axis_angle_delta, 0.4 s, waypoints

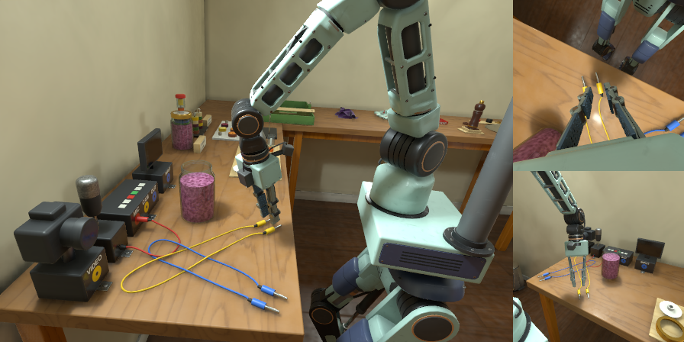R 347 49 67, -20 -23 -95, -76 65 0, 28. Base. Camera 278 697 489, 15 -89 -42, -98 -19 6

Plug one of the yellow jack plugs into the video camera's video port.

position: 0.1 0.2 -4.6; rotation: 0.54 -0.45 0.71 0.7; gripper: 2.9
